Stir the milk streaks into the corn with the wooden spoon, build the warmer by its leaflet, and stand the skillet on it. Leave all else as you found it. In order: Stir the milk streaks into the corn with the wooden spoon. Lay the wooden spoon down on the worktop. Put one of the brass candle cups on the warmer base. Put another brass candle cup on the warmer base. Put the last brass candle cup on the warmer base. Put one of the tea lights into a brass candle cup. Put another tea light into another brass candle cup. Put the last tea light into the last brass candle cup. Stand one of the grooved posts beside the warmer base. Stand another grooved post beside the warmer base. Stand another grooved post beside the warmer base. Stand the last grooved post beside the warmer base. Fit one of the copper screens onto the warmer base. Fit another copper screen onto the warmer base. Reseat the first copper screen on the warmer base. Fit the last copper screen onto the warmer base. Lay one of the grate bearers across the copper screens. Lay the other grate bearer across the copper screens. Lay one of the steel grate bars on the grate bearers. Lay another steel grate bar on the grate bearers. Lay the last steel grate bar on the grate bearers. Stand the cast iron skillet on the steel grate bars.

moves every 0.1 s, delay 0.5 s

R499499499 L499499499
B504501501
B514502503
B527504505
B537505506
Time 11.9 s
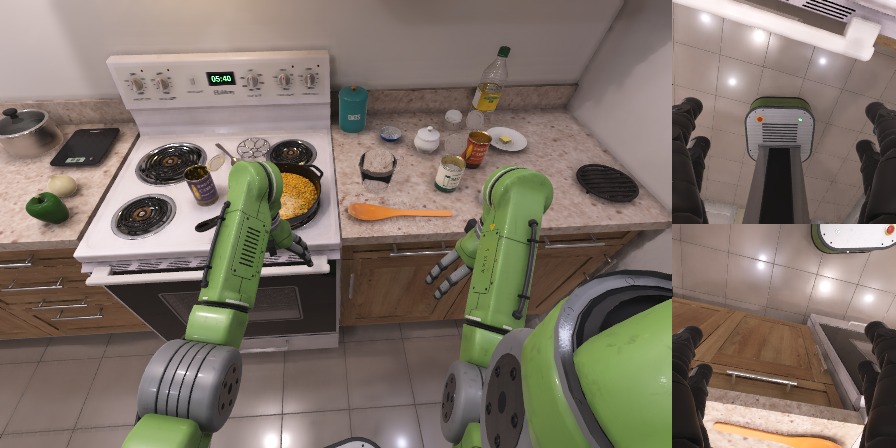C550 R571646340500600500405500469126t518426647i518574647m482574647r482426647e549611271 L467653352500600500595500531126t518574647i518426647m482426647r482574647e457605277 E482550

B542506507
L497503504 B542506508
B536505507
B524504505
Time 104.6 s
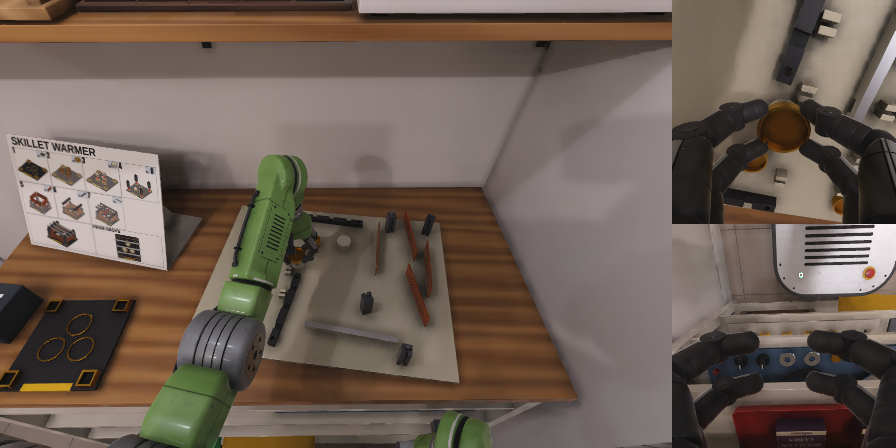C549 R549702268500600501400500499034t519475630i518525631m482525631r482475630e556627192 L470657369500600502401501487024t519520646i518479646m482479646r482521646e458612293 E500549

L446499493501487501500
Re500501500 L447499491501487501500e480498495
L447499488501488501500
L448499485501488501500
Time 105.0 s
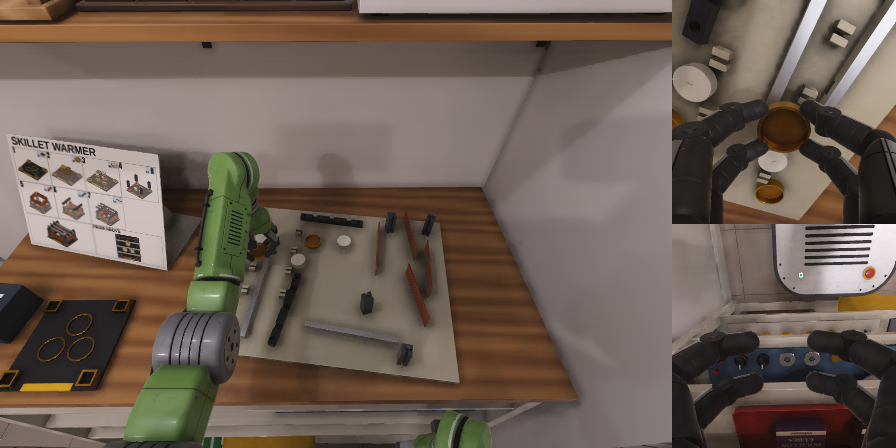C549 R549702268500600501400500499034t519475630i518525631m482525631r482475630e556627192 L447657370499600503405500468024t519520646i518479646m482479646r482521646e449612293 E500549

L448499483501487501500
L448499481501487501500
L450499478500487501500
L451499476500487501500
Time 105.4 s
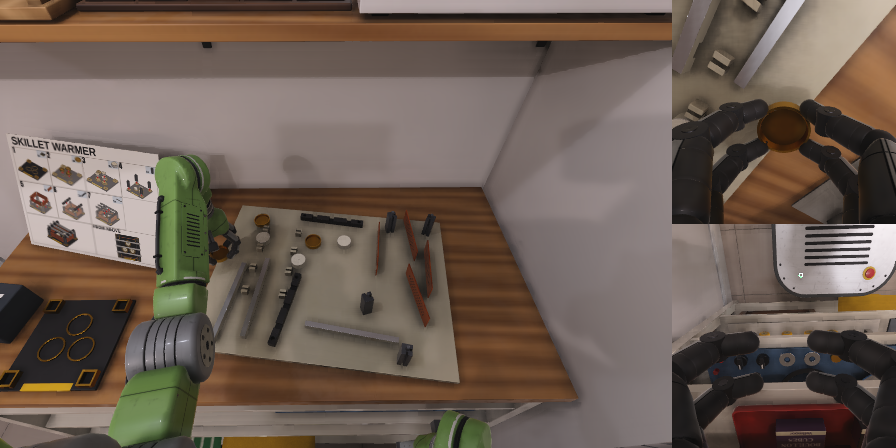C549 R549702268500600501400500499034t519475630i518525631m482525631r482475630e556627192 L423657367498600504413501450024t519520646i518479646m482479646r482521646e440612291 E500549

L453499473500487502500
L454499471501488502500
L455499469501488501500
L457499467500487501500
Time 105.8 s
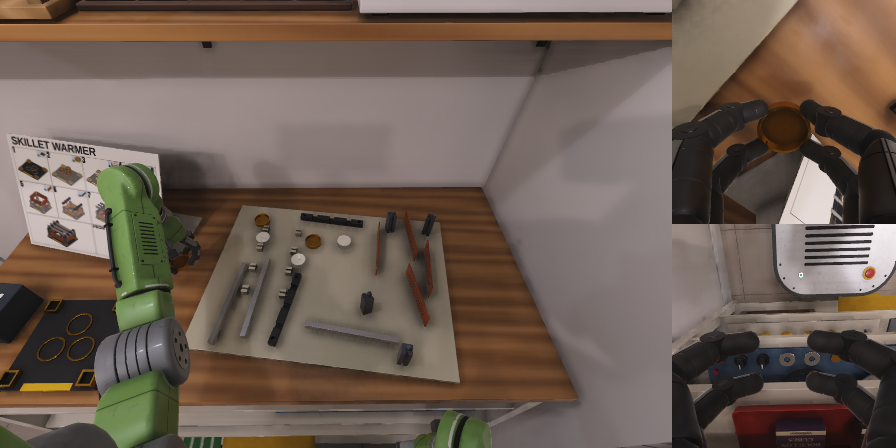C549 R549702268500600501400500499034t519475630i518525631m482525631r482475630e556627192 L400657360497600505424501435024t519520646i518479646m482479646r482521646e432613288 E500549

L459499465500487501500
L460499463500487501500
L462498461500487502500
L464498459500488502500e487499484
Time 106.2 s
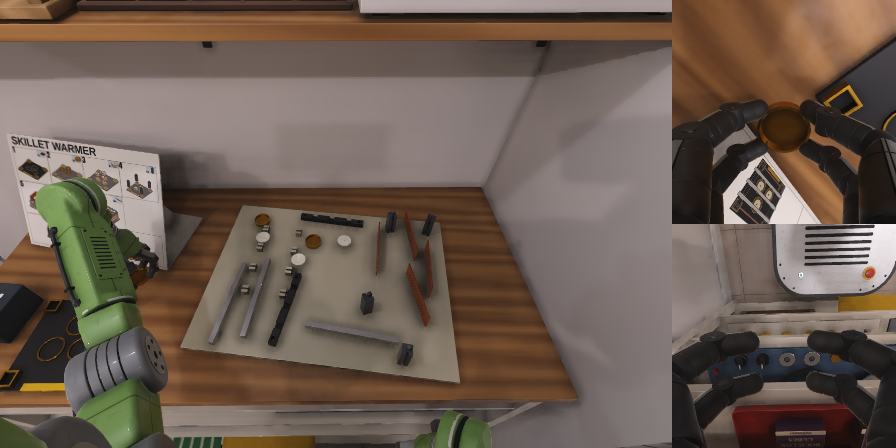C549 R549702268500600501400500499034t519475630i518525631m482525631r482475630e556627192 L380657348494600505438501422024t519520646i518479646m482479646r482521646e425614283 E500549

L466499458500488501500e488498484
L470499460500488501500i501515495m501515495r501485495e489499485
L479499469500491501500e492501489
L488499480500494501500e495501493
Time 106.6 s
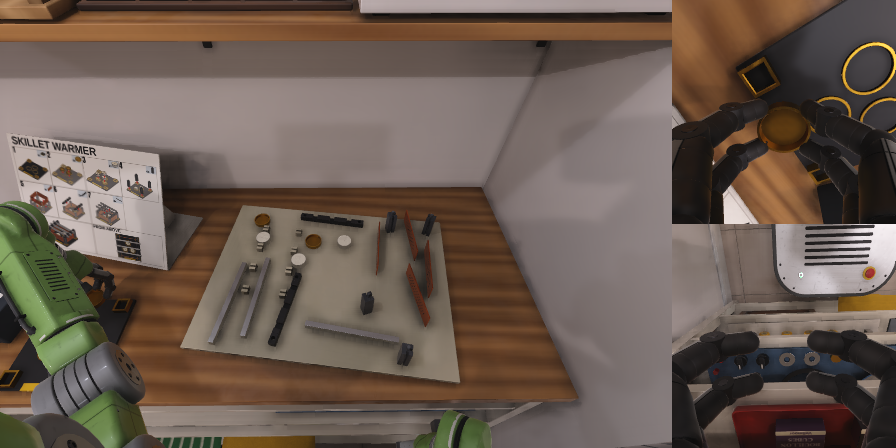C549 R550702268500600501400500499034t519475630i518525631m482525631r482475630e556627192 L362657333493600504454501411024t519520646i518479646m482479646r482521646e418614277 E500549

L495499490e498500497
Li501515495m501515495r501485495e499500499
Li501515495m501515495r501485495
Li501515495m501515495r501485495
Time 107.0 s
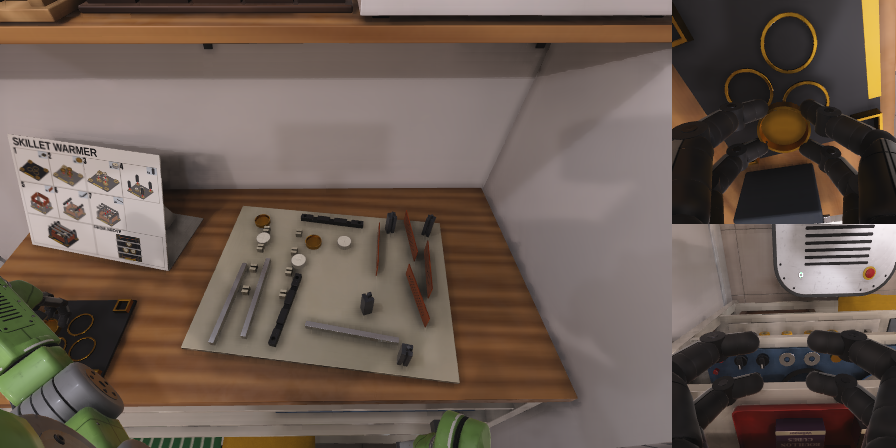C548 R550703268500600501400500499034t519475630i518525631m482525631r482475630e556627192 L347658316491600503471501404024t519520646i518479646m482479646r482521646e414615271 E500549

Li501515495m501515495r501485495
Li501515495m501515495r501485495
L502498500i501515495m501515495r501485495
Li501515495m501515495r501485495
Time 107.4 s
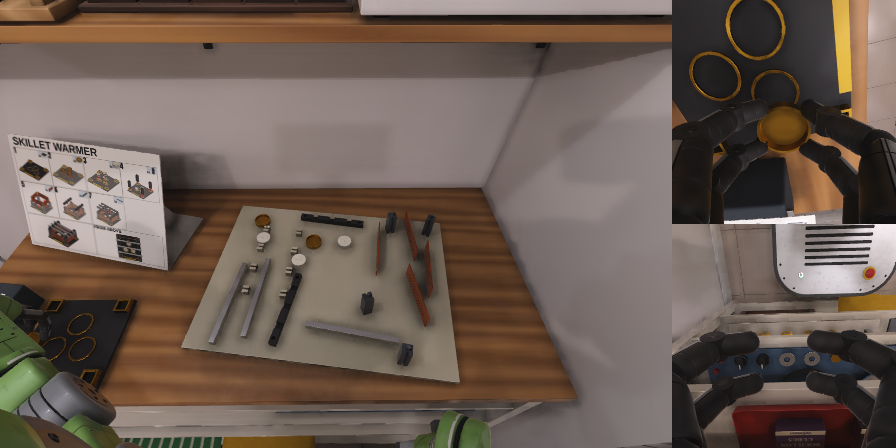C549 R550703268500600501400500499034t519475630i518525631m482525631r482475630e556627192 L345657312491600503474501403024t519520646i518479646m482479646r482521646e413615270 E500549

Li501515495m501515495r501485495
L502499500i501515495m501515495r501485495
Li501515495m501515495r501485495
Li502515495m502515495r502485495
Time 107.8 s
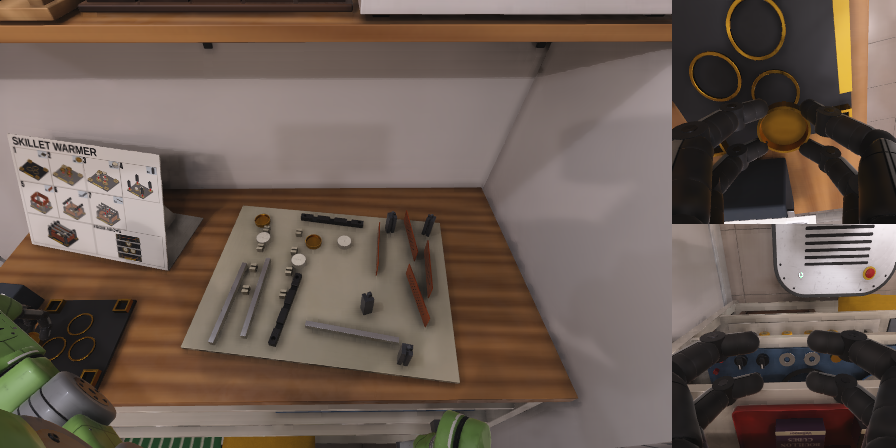C549 R550703268500600501400500499034t519475630i518525631m482525631r482475630e556627192 L345657312490600503474500403024t519520646i518479646m482479646r482521646e414615270 E500549

Li502515495m502515495r502485495
Li502515495m502515495r502485495 B501499500
Li502515495m502515495r502485495
Li502515495m502515495r502485495
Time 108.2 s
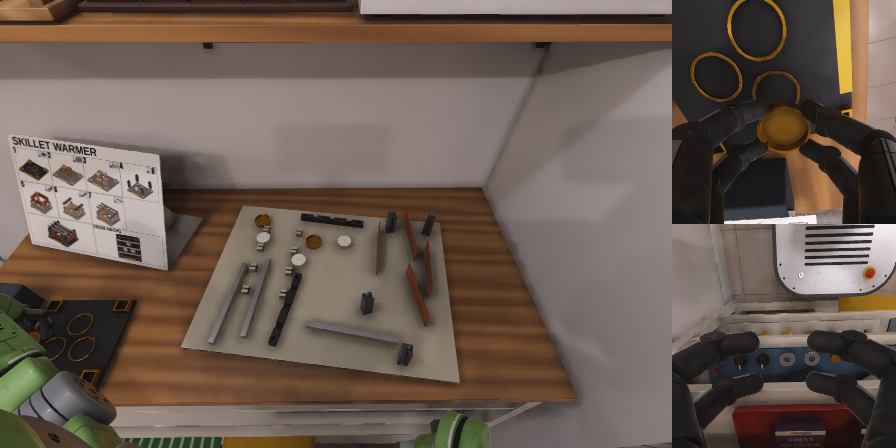C549 R550703268500600501400500499034t519475630i518525631m482525631r482475630e556627192 L345657313490599503474500403024t519520646i518479646m482479646r482521646e414615270 E500549

Li502515495m502515495r502485495
Lt499490497i502515495m502515495r502485495
Li502515495m502515495r502485495
Li502515495m502515495r502485495
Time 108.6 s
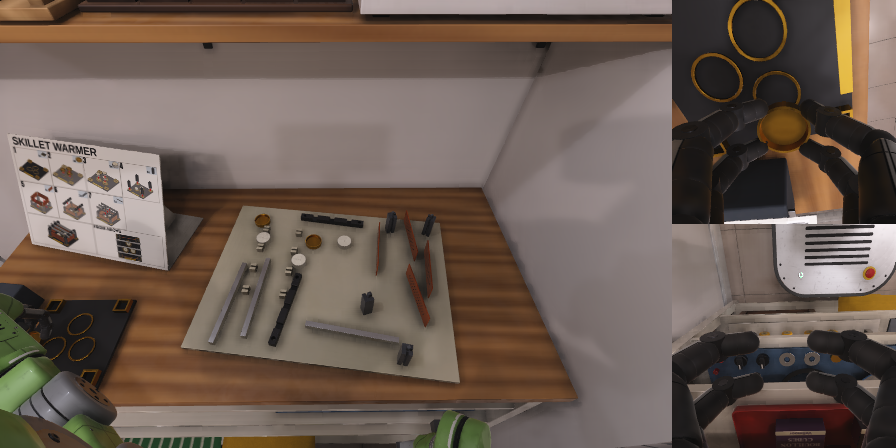C548 R550703268500600501400500499034t519475630i518525631m482525631r482475630e556627193 L345657313490599503474501403024t519520646i518479646m482479646r482521646e414615270 E500549

Li502515495m502515495r502485495
Li502515495m502515495r502485495
Li502515495m502515495r502485495
Li502515495m502515495r502485495
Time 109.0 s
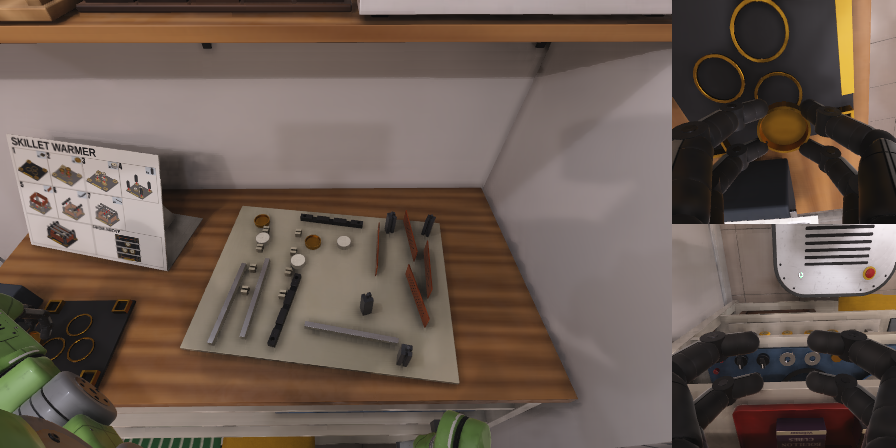C549 R550703268500600501400500499034t519475630i518525631m482525631r482475630e556627192 L345657313490599503474500403024t519520646i518479646m482479646r482521646e414615270 E500549

Li502515495m502515495r502485495
Li502515495m502515495r502485495
Li502515495m502515495r502485495
Li502515495m502515495r502485495
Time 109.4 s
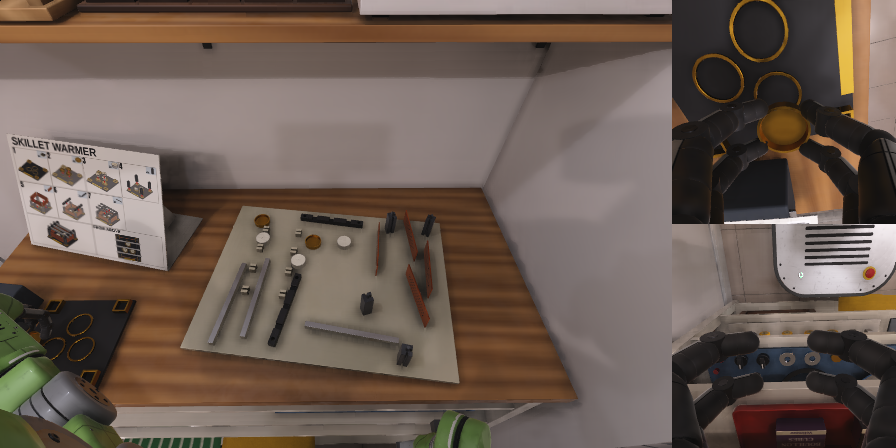C549 R550703268500600501400500499034t519475630i518525631m482525631r482475630e556627192 L345657313490599503474500403024t519520646i518479646m482479646r482521646e414615270 E500549

Li502515495m502515495r502485495
Li502515495m502515495r502485495
Li502515495m502515495r502485495
Li502515495m502515495r502485495
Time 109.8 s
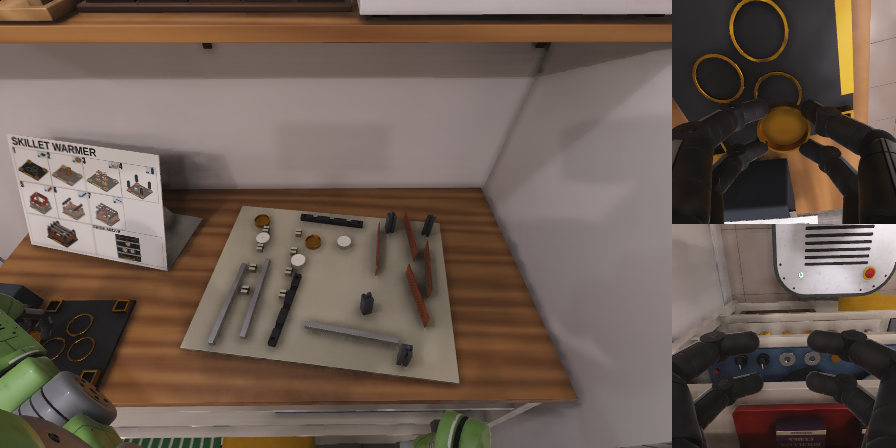C549 R550703268500600501400500499034t519475630i518525631m482525631r482475630e556627192 L345657313490599503474500403024t519520646i518479646m482479646r482521646e414615270 E500549

Li502515495m502515495r502485495
Li502515495m502515495r502485495
Li502515495m502515495r502485495
Li502515495m502515495r502485495
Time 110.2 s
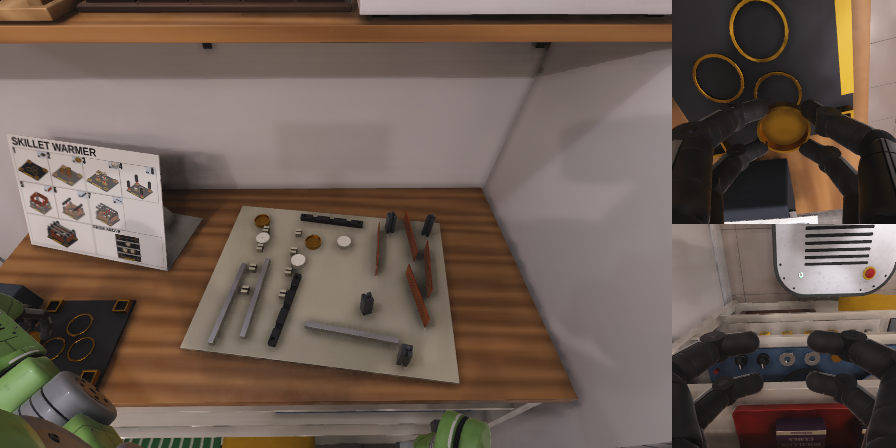C549 R550703268500600501400500499034t519475630i518525631m482525631r482475630e556627192 L345657313490599503474500403024t519520646i518479646m482479646r482521646e414615270 E500549

Li502515495m502515495r502485495
Li502515495m502515495r502485495
Li502515495m502515495r502485495
Li502515495m502515495r502485495
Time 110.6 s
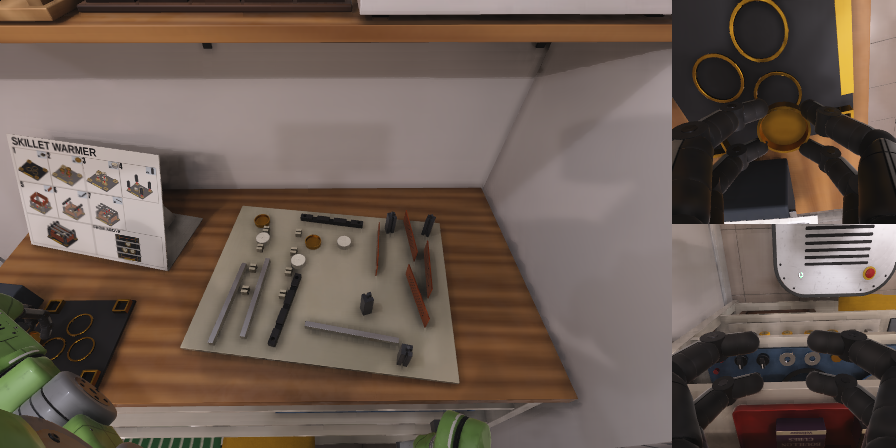C549 R550703268500600501400500499034t519475630i518525631m482525631r482475630e556627192 L345657313490599503474500403024t519520646i518479646m482479646r482521646e414615270 E500549

L502500500i502515495m502515495r502485495
L504503501i502515495m502515495r502485495
L506509501i502515495m502515495r502485495
L507515502500499501500i502515495m502515495r502485495
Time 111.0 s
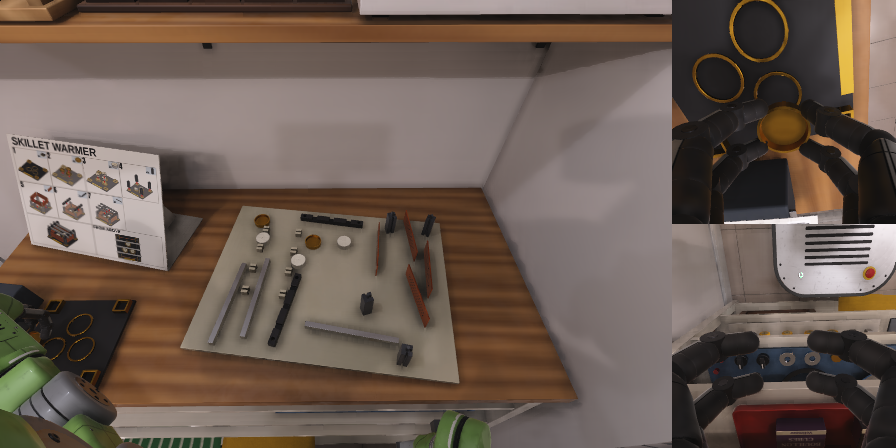C549 R550703268500600501400500499034t519475630i518525631m482525631r482475630e556627192 L345657313490599503474500403024t519520646i518479646m482479646r482521646e414615270 E500549

L506516502i502515495m502515495r502485495
L504513501i502515495m502515495r502485495
L502507499i502515495m502515495r502485495
L500501499500500500500i502515495m502515495r502485495
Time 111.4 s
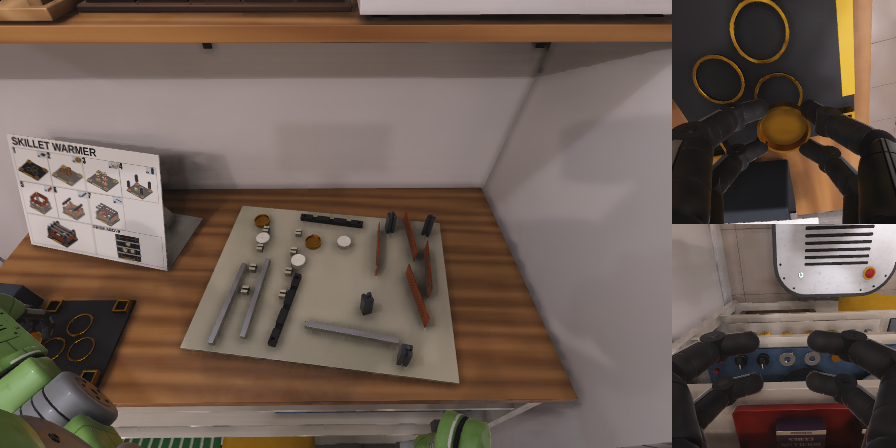C549 R550703268500600501400500499034t519475630i518525631m482525631r482475630e556627192 L346659313490599503474500403024t519520646i518479646m482479646r482521646e415616270 E500549

Li502515495m502515495r502485495
Li502515495m502515495r502485495
Li502515495m502515495r502485495
L502501500i502515495m502515495r502485495
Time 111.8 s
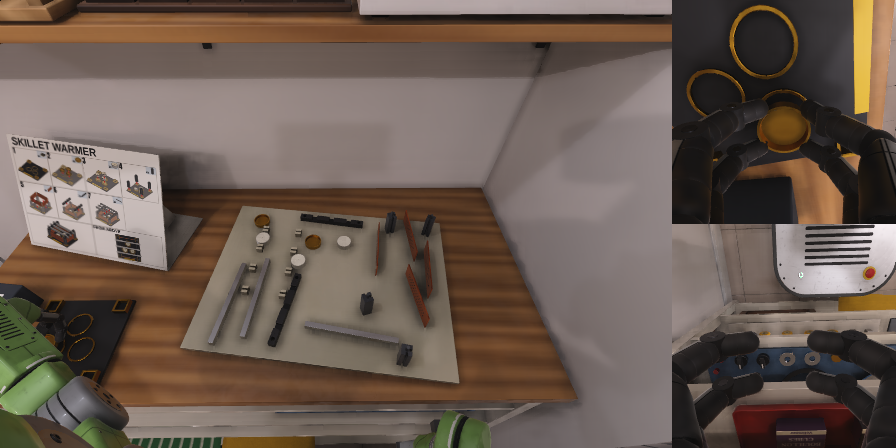C549 R550703268500600501400500499034t519475630i518525631m482525631r482475630e556627192 L348665314490599503475500403024t519520646i518479646m482479646r482521646e416619270 E500549

L502504500499500500500i502515495m502515495r502485495
L502505500i502515495m502515495r502485495
L501503500i502515495m502515495r502485495
L502502499i502514495m502515495r502484495
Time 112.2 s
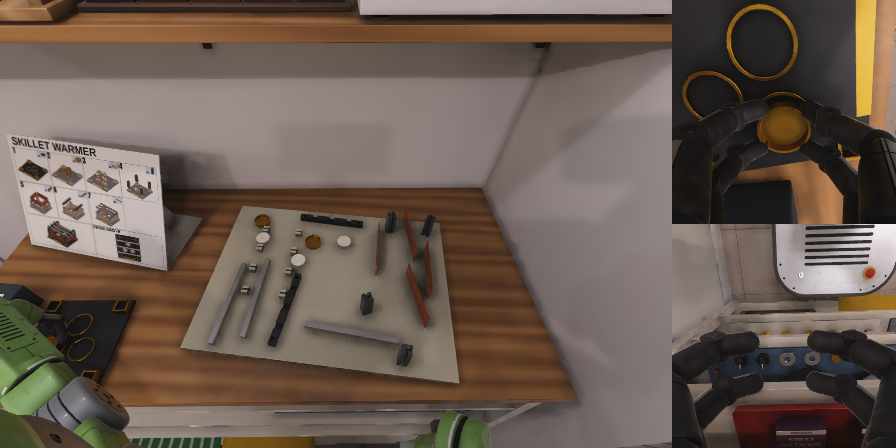C549 R550703268500600501400500499034t519475630i518525631m482525631r482475630e556627192 L347665314490599503475500403024t519520646i518479646m482479646r482521646e416619270 E500549

Lt499489496i502514495m502515495r502484495
L501502499499500495500i502514495m502515495r502484495
L500503500497500490500t499491497i502512497m502513496r502487496
L499502500497500491500t500496499i501505499m501506499r501494499
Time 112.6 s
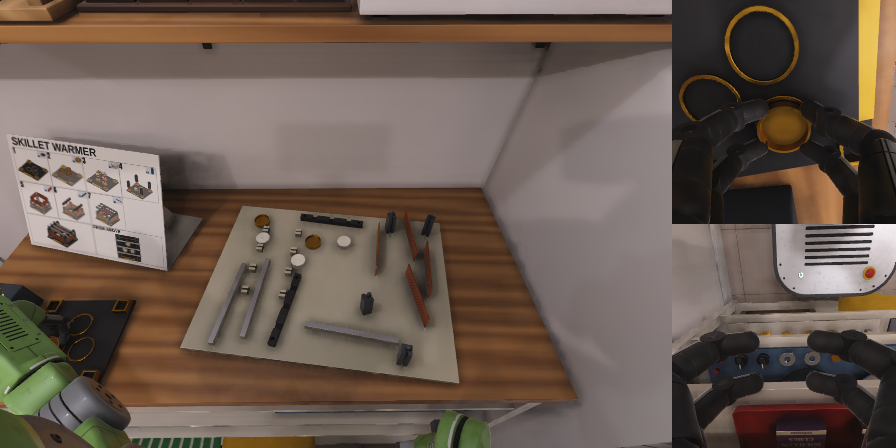C549 R550703268500600501400500499034t519475630i518525631m482525631r482475630e556627192 L348667314490599502475499403024t519520646i518480646m482479646r482521646e416620270 E500549

Lt500501500i500499500m500499500r500501500
Lt500501500i500499500
Lt500502500i500499500m500498500r500502500
Lt500502500i500498500m500497500r500502500
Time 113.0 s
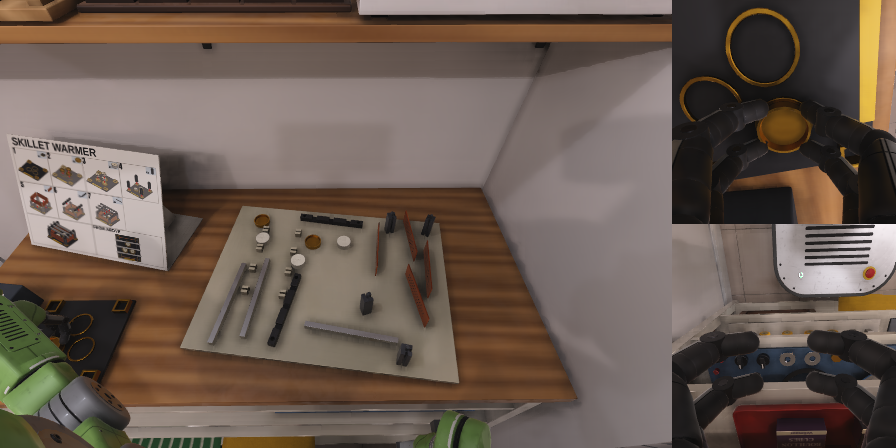C548 R549703268500600501400500499034t519475630i518525631m482525631r482475630e556627193 L348667314495600501475500403024t518520646i518480645m482479646r482521646e413617272 E500549

Lt500505500i500496500m500495501r500505500
Lt500506500i500493501m500492501r500507501
Li500491501m500491502
Lt500502500i500496501m500490502r500502501
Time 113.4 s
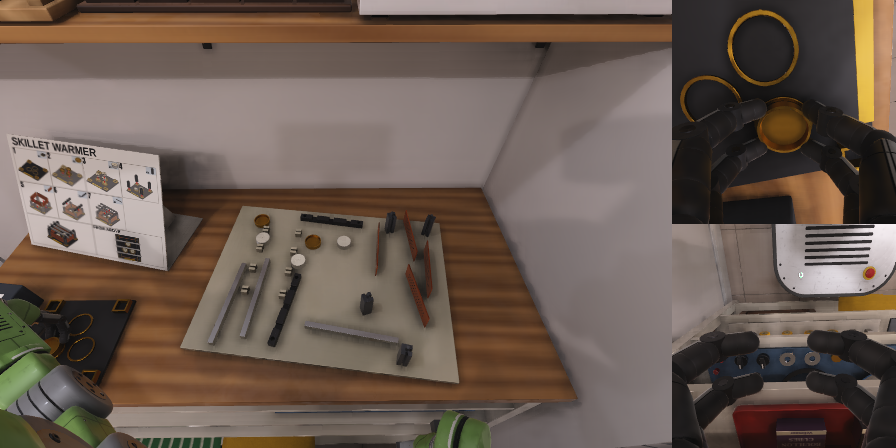C548 R549703268500600501400500499034t519475630i518525631m482525631r482475630e556627193 L348667314501600499475499403028t519522647i518478646m482478646r482523646e411615273 E500549

Li500499500
Li500501500m500500499r500499500
Lm500501500
Li500501500m500502500
